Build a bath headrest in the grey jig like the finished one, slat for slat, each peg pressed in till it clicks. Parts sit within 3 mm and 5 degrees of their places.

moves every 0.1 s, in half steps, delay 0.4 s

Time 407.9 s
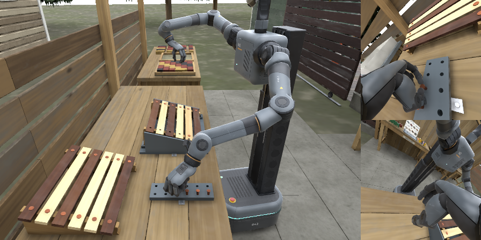C528 R493604671500600500587500451043t517517624i526577625m506576625r485577621e553539697 L493672422499600500580501560002t517468608i525444608m506456572r487460564e597603465

L500484502m500500497r500499497
L501468508500502500500
L502456532498510502500
L504452562497520504500t502495498i500504498m500499499r500499500
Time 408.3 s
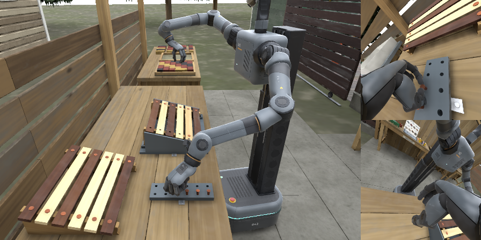C528 R493604671500600500587500451043t517517624i526577625m506576625r485577621e553539697 L493671422499600500580501560002t517468608i525444609m506456568r487460560e597603465

L507460586497528506500m500500501r500499501
L507470602497534506500
L505474604497534506500
L505474604497534508500e533478492
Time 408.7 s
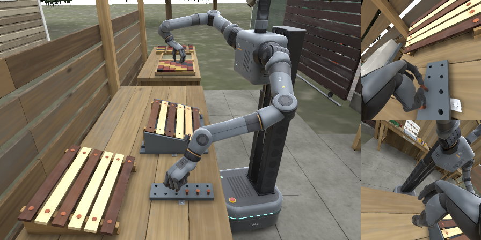C528 R493604671500600500587500451043t517517624i526577625m506576625r485577621e553539697 L493664427498600499583502555001t516468608i525445609m506456566r487459558e602600463

L508474608497536508500m500500501r500501501e529482494
L508474608497536508500e526486497
L508474606497534508500
L508474606497534506500
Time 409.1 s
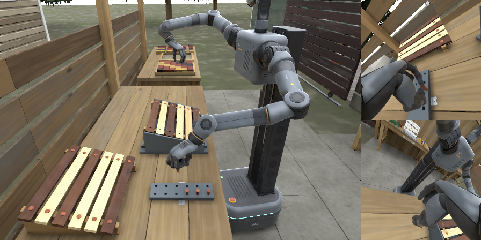C528 R493604671500600500587500451043t517517624i526577625m506576625r485577621e553539697 L494657449492600497594509534001t517468608i525445609m506456566r487458559e611596461

L505474604497536506500
L505474602497536506500
L507474604497534508500
L507474602497534508500
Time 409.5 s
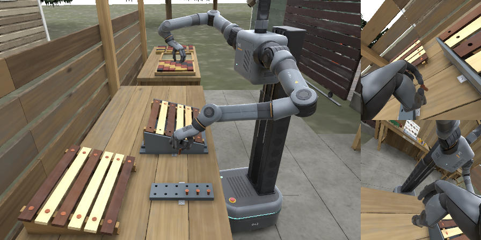C528 R493604671500600500587500451043t517517624i526577625m506576625r485577621e553539697 L496651472485599496598515508001t517468608i525445609m506456567r487459560e616594461

L504484590499530506500
L499498571499524504500
L495516541500514502500
L492526517500506502500
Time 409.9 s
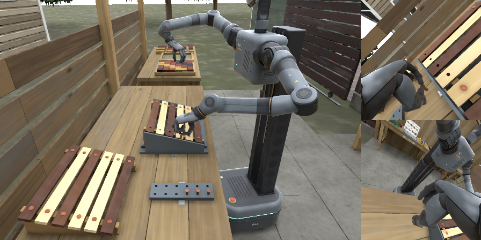C528 R493604671500600500587500451043t517517624i526577625m506576625r485577621e553539697 L497646495478598498596521481001t517468608i525445609m506456567r487459560e615594461

L495520505
hold
hold
L502500498
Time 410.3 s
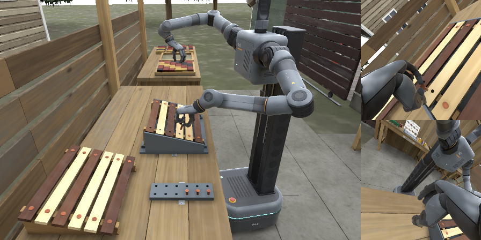C528 R493604671500600500587500451043t517517624i526577625m506576625r485577621e553539697 L497647508476597500591523467001t517468608i525445609m506456567r487459560e612597462

hold
hold
hold
L500508502502500498500
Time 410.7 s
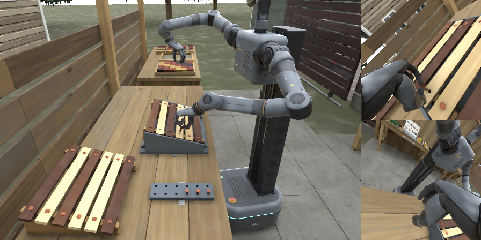C528 R493604671500600500587500451043t517517624i526577625m506576625r485577621e553539697 L497648509475597500591524466001t517468608i525445609m506456567r487459560e612598462

L500518502501500496500
L496518499
L492514497
L492516499
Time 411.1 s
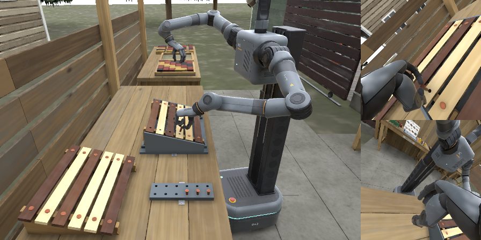C528 R493604671500600500587500451043t517517624i526577625m506576625r485577621e553539697 L497649508476597500591523467001t517468608i525445609m506456567r487459560e611598462

L494518501500500502500
L496522499
L496524499498500502500
L492528499
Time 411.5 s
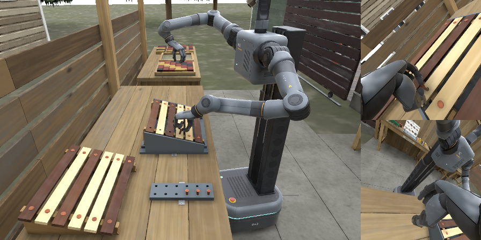C528 R493604671500600500587500451043t517517624i526577625m506576625r485577621e553539697 L495653508477597501592522467001t517468608i525445609m506456567r487459560e610600463

L494530499
L496528499
hold
hold
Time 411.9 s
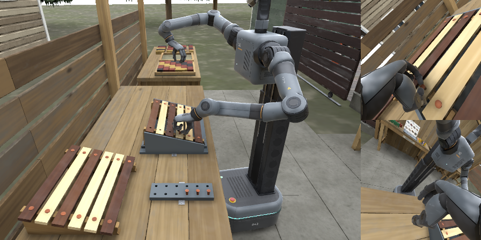C528 R493604671500600500587500451043t517517624i526577625m506576625r485577621e553539697 L494656508475597500591524466001t516468607i525444609m506456567r487459560e610603465

hold
L502506498t502497500
L502500498t501499500i500501500
Lt500501500i500500499
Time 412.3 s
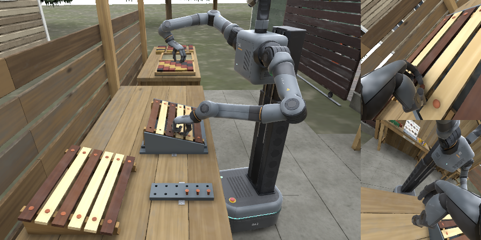C528 R493604671500600500587500451043t517517624i526577625m506576625r485577621e553539697 L494658508475597500591524466001t516468607i525445609m506456567r487459560e609605465

Lt500502500i500499500
L502500500t500503500i500497500
L502498500t500504500i500497500
L506490497t500507501i501492500m500500501r500500501
L509482495t501504500i501490500m500500504r500501504
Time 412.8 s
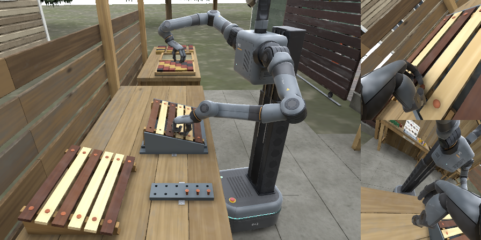C528 R493604671500600500587500451043t517517624i526577625m506576625r485577621e553539697 L494658508475597500591523466001t516468607i525444609m506456567r487459560e609604465

L515486492497500492500t501500501m500500505r500501505
L519500491494498483500i500498500m500500505r500501505
L511504493496498486500m500500504r500500503
L502506498
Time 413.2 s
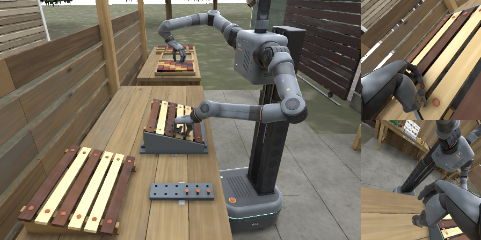C528 R493604671500600500587500451043t517517624i526577625m506576625r485577621e553539697 L495657508475597500591523466009t516473607i525439609m506456568r487459560e611603464

L498510500r500500501
L496514501
L496520501
L496528499i500499502
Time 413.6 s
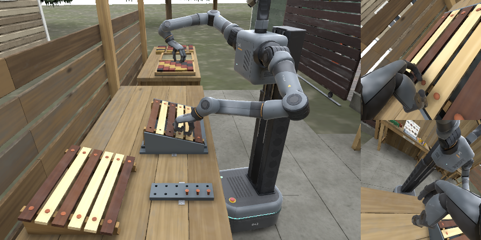C528 R493604671500600500587500451043t517517624i526577625m506576625r485577621e553539697 L498657506483599497593515467010t517472608i526434608m506456574r487460566e609599463

L498528498
Li500497505
Li500496506
Li500494507
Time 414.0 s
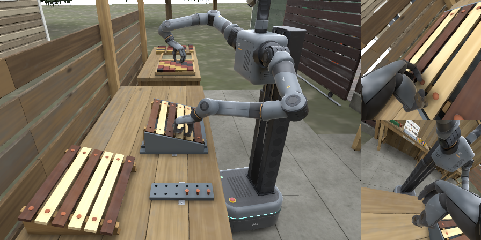C528 R493604671500600500587500451043t517517624i526577625m506576625r485577621e553539697 L497658507482598497593516467009t517472608i526437606m506456575r487460566e608601464

L503522496i500493508
L507510495
L511494489i501492508
L511478464499494496500i501492506
L510464436499488496500
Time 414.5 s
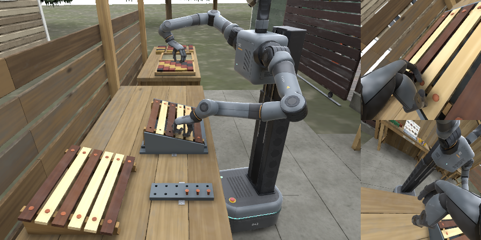C528 R493604671500600500587500451043t517517624i526577625m506576625r485577621e553539697 L496658507481598498593517467008t517472608i525439605m506456575r487460566e608601464

L510462418502484498500i500501498
L510468408502480498500i500505496e520434481
L507474402501474496500i500505496e518442486
L506480406501470496500
